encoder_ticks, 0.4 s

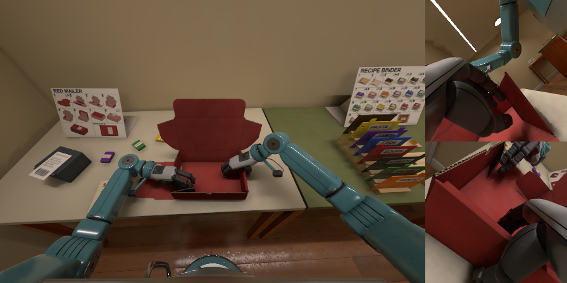R joints 40 28 -44 91 71 -72 -51, 446 -96 16, 1 3 -100, 5 100 3, 60, tips 15 10 124, 21 87 125, 4 83 125. L joints 21 16 -10 76 102 -94 -92, 385 90 47, -13 -73 -67, 12 66 -74, 20, tips 15 -29 124, 22 -65 125, 4 -64 125. Torso joints 331. Base. Head 0 48. Camera 138 0 565, 67 0 -74, 0 -100 0
2498,2371,1545,3085,2861,1229,1468,60,15,10,124,21,87,125,4,83,125,2288,2226,1933,2910,3213,977,1000,20,15,-29,124,22,-65,125,4,-64,125,331,0,0,2048,2047,2594

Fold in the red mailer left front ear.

2498,2367,1535,3077,2845,1228,1472,61,15,9,124,21,87,126,4,82,125,2281,2259,2004,2872,3254,985,980,47,15,-16,124,21,-82,124,5,-77,125,330,0,0,2048,2046,2595
